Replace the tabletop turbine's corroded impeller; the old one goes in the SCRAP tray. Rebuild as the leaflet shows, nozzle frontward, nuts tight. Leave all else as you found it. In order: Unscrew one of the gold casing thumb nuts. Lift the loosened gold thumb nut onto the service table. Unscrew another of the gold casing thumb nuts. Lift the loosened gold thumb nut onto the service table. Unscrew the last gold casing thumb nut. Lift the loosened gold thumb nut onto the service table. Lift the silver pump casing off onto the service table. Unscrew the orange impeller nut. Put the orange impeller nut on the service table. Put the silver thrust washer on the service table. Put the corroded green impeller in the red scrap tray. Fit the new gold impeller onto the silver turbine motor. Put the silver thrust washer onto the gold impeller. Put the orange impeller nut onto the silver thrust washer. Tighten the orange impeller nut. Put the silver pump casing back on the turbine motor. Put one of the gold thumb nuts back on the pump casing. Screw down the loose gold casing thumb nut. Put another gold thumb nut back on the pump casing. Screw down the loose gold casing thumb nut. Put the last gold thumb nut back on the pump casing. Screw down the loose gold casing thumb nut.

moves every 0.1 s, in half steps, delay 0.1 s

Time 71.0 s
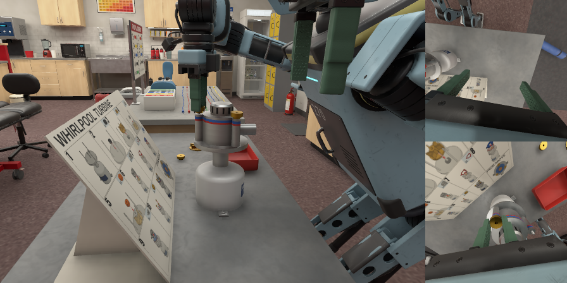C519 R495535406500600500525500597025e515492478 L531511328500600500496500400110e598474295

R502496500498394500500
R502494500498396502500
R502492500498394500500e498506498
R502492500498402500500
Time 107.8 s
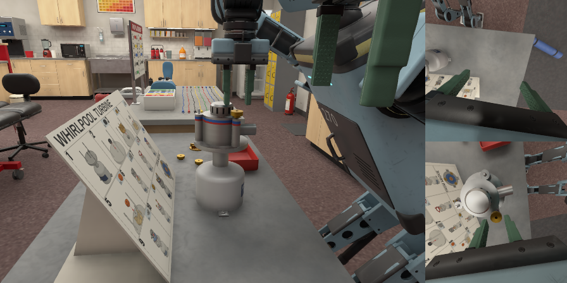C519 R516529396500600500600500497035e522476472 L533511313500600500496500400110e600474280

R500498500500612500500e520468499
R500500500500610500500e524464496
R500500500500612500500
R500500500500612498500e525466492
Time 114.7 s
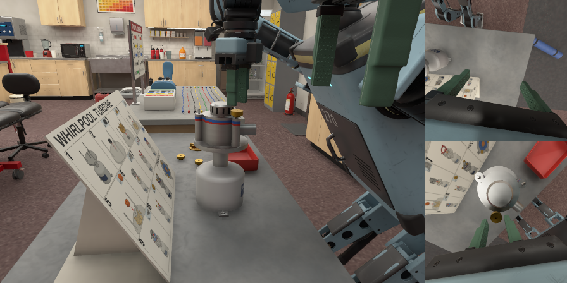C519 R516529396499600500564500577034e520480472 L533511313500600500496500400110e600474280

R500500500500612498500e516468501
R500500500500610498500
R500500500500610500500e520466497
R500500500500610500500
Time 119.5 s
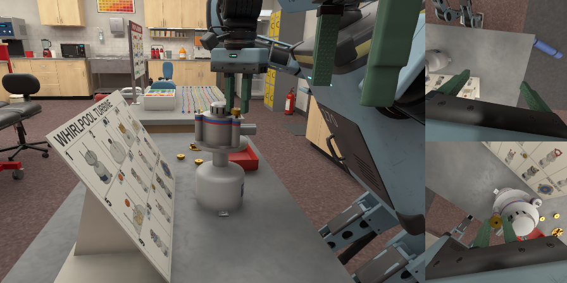C519 R516533396500600500412500548025e515496470 L533511313500600500496500400110e600474280

R500498500500450500500
R500500500500484500500
hold
hold
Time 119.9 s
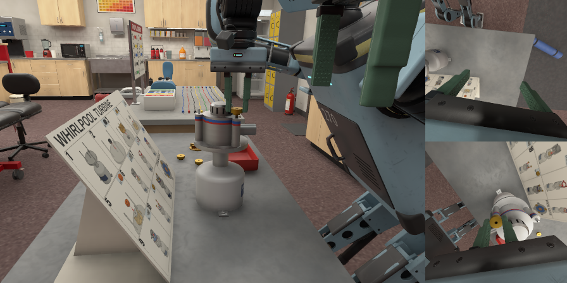C519 R516533396500600500402500517025e515498470 L533511313500600500496500400110e600474280

R500474500500502500500
R497452508500508500500e508466507
R487460543500532500500e511446547
R477480581500558500500e508460585
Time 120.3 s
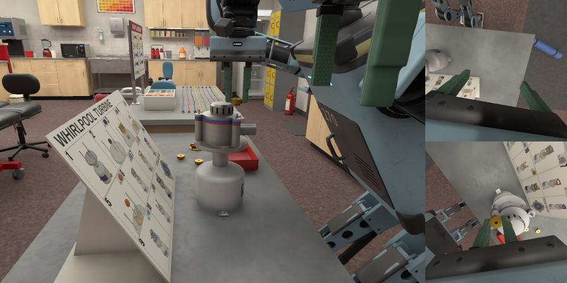C519 R516527397500600500403500523025e515494470 L533511313500600500496500400110e600474280

R469490604500574500500e509480605
R464494614500582500500e513492609
R464496614502584498500e519498607
R466498614502584498500e527496602
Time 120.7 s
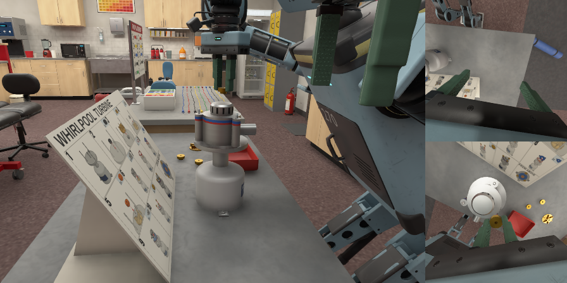C519 R509525420500600499431500572025e518488492 L533510313500600500496500400110e600474280

R464498616502586500500e535498603
R464496618502586500500e540500595
R464498618500586500500e542504587
R464502614500588500500e545508581
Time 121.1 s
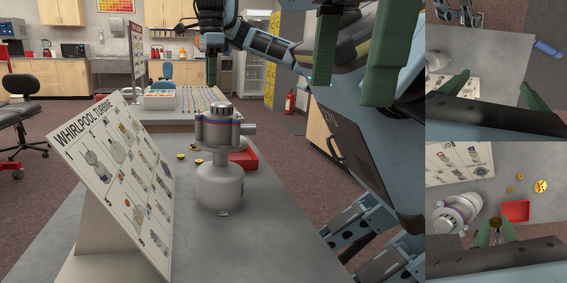C519 R501525446500600500489500599025e525488514 L533511313500600500496500400110e600474280

R467512610502594500500e543512571
R469530602502598498500e542516563
R472554586502602498500e537524555
R478576567500604500500e529530544
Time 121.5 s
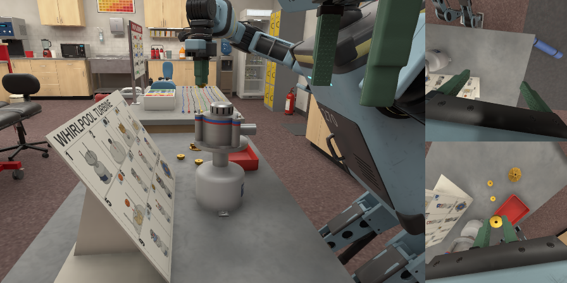C519 R495529469500600500558500581025e535491530 L533511313500600500496500400110e600474280

R487596541502600500500e518536531
R493610522502596500500
R497618508500592500500
R500620502500588500500
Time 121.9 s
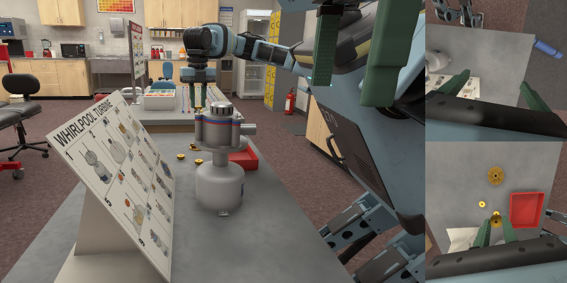C519 R492552477500600500598500519025e539499537 L533511313500600500496500400110e600474280

R500622500500586500500
R500618500500584500500
R500604500500572500500
R500586500500558500500
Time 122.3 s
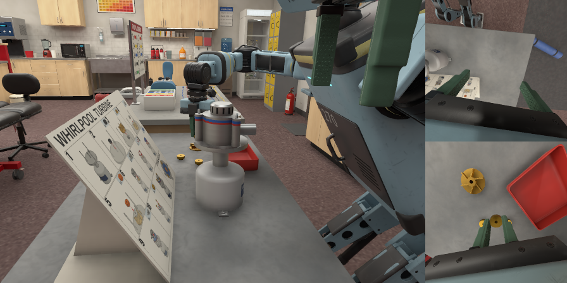C519 R492578478500600500590500457025e538511538 L533511313500600500496500400110e600474280

R500560500500536500500
R500538500500516502500e498512498
R500530498e498506498
R500526498
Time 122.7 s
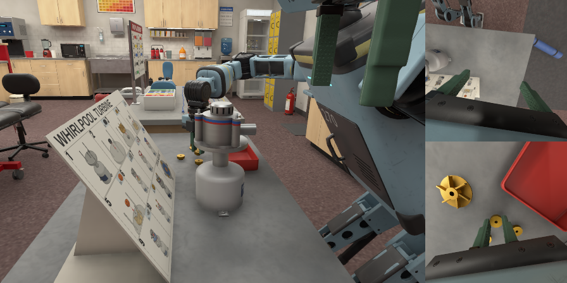C519 R492590478500600500578500437025e537517537 L533511313500600500496500400110e600474280

R500516500
hold
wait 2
R498500500
hold
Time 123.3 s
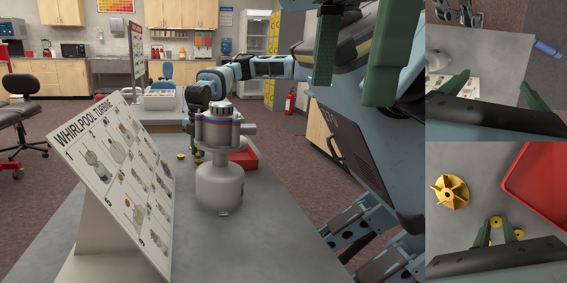C519 R492592477500600500578501438025e537518537 L533511313500600500496500400110e600474280

hold
R500500500
R500500500500500500511
hold
hold
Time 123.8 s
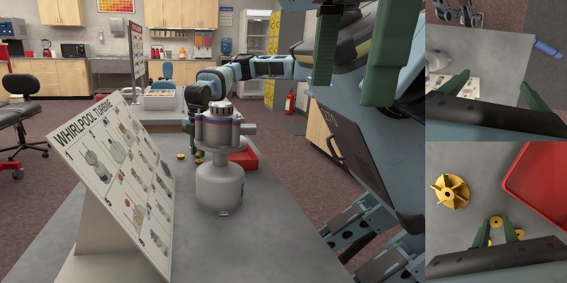C519 R492592477500600500578501438035e537518537 L533511313500600500496500400110e600474280

R500494500
R500484500
R500478500
R502478500
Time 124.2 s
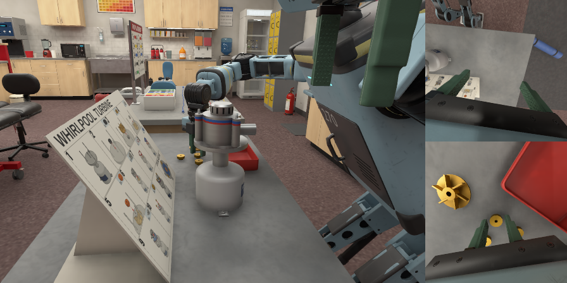C519 R492591477500600500578500438036e537518537 L533511313500600500496500400110e600474280

R502486500
hold
hold
R498474502500506500540
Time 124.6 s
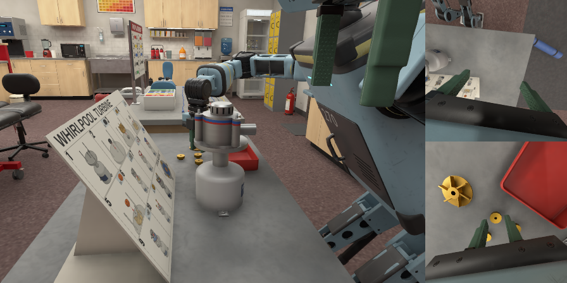C519 R492588477500600500578501438036e537516537 L533511313500600500496500400110e600474280

R500444502500510500540
R500412500500514500540e506460504
R500392500500518498540e506448502
R500380498500520498538e504448500
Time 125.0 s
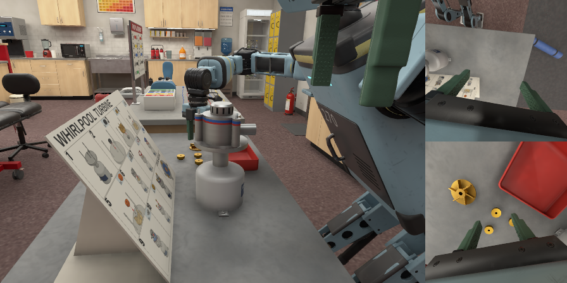C519 R492577478499600500574501432072e538512538 L533511313500600500496500400110e600474280

R500380498500520498500e504450496
R502380498500520500500e505446492
R502380494500520500500e503446488
R506386474500524498500e492448475
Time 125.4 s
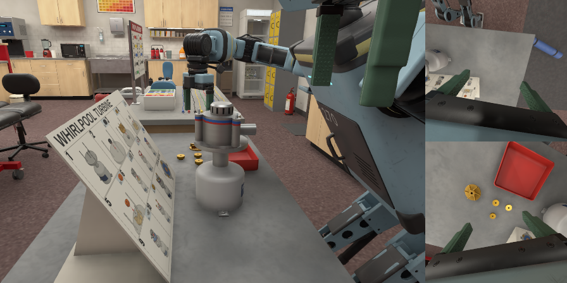C519 R492550477499600500562500422110e539500538 L533511313500600500496500400110e600474280

R509392452500526500500e483442461
R517418427500526500500e475446448
R524442405500526498500e468452436
R527468390500524498500e463460425
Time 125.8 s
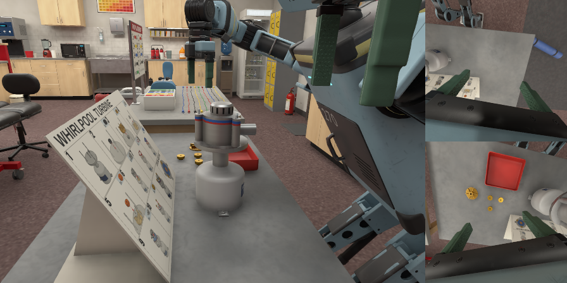C519 R494527468499600500546500411110e536488530 L533511313500600500496500400110e600474280

R528488384500522500500e463468421
R528498384500520500500e467472420
R528500384500520500500e470474412
R528500382500520500500e472476402
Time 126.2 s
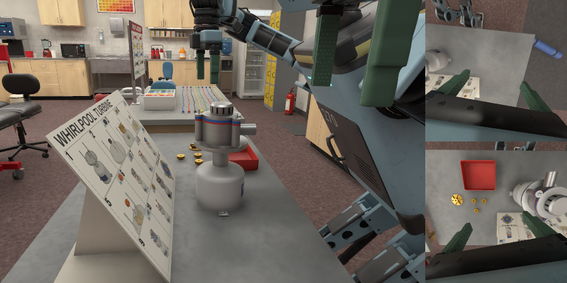C519 R500523443500600500530500405110e529480513 L533511313500600500496500400110e600474280

R528500384498520500500e480478403
R527500388498520500500e486482403
R525504397500518500500e492488409
R517512429500512500500e494496435
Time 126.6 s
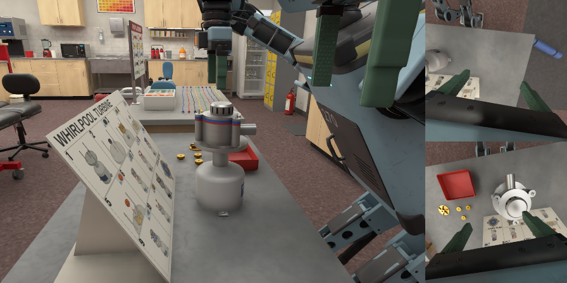C519 R506523417500600500515500401110e524475491 L533511313500600500496500400110e600474280

R508520462498506500500e496502470
R503516488e497504492
R500506498
hold
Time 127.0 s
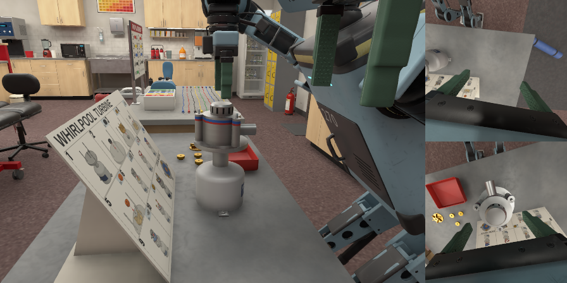C519 R508526407500600500509500400110e523475482 L533511313500600500496500400110e600474280

hold
hold
hold
R500522502
R502544502
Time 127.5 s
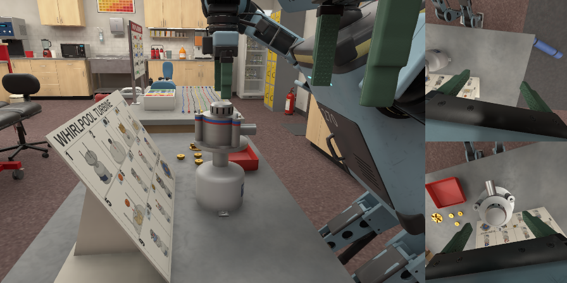C519 R508526406500600500509500400110e523475482 L533511313500600500496500400110e600474280

R500556500
R498558500
R500560500
R502558500
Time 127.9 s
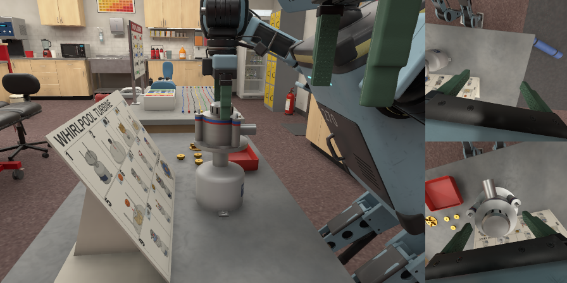C519 R508539407500600500509500400110e520480482 L533511313500600500496500400110e600474280

R500548500e494514498
R500536500e496510498
R500518500
hold
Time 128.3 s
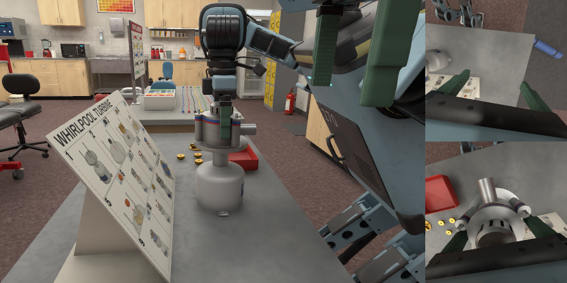C519 R509548407500600500509500400110e518484482 L533511313500600500496500400110e600474280

hold
R500500500500500500471
hold
hold
hold
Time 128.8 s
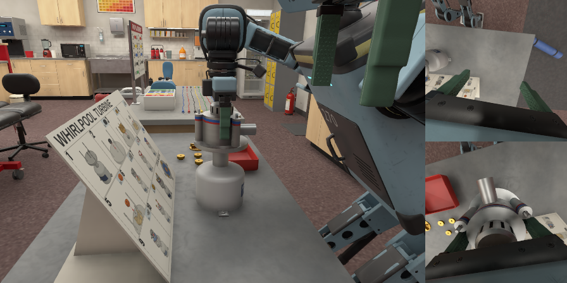C519 R508548407500600500509500400092e518485482 L533511313500600500496500400110e600474280

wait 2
R500488500
R500474500
R500450500
R500432500
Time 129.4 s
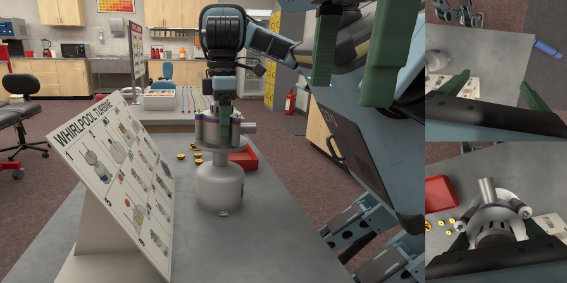C519 R508547407500600500509500400091e518484482 L532511313500600500496500400110e600474280

R500416500
R502416500e518460495
R500418502e518462497
R501424510e518468505
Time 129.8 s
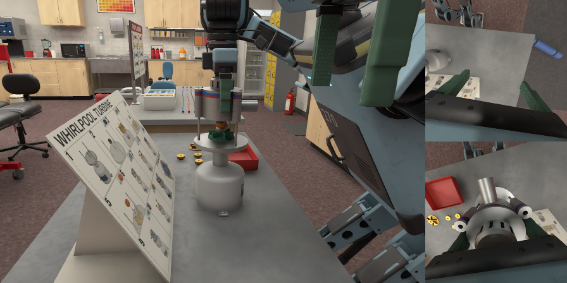C519 R508532407500600500509500400091e521478482 L533511313500600500496500400110e600474280

R505450546e515480541
R506478585e515494581
R507492607500500500500e518502599
R507494609e524506600
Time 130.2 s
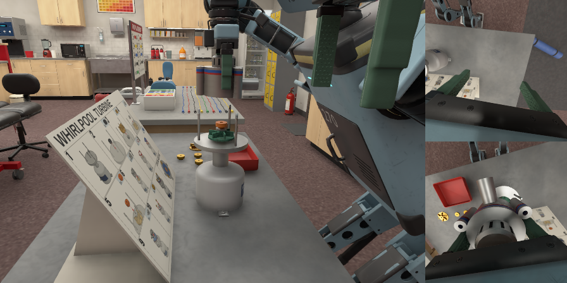C519 R509522416500600500509500400091e525474491 L533511313500600500496500400110e600474280

R509496605e528512598
R509496603e534516594
R509496605e540518593
R509496607e546520591
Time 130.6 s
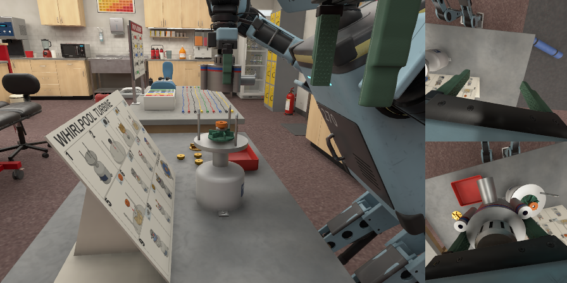C519 R511522439500600500509500400091e531477513 L533511313500600500496500400110e600474280

R509496605e549526585
R507496605e555528582
R507496605e561528578
R509496605e564528570
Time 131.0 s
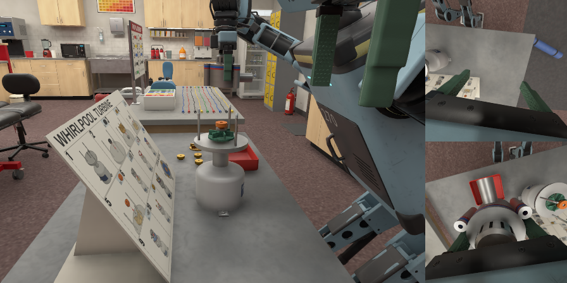C519 R513523463500600500509500400091e541483532 L533511313500600500496500400110e600474280

R509496605e566532566
R507496605e566534558
R507498605e567536552
R509500605e565540546
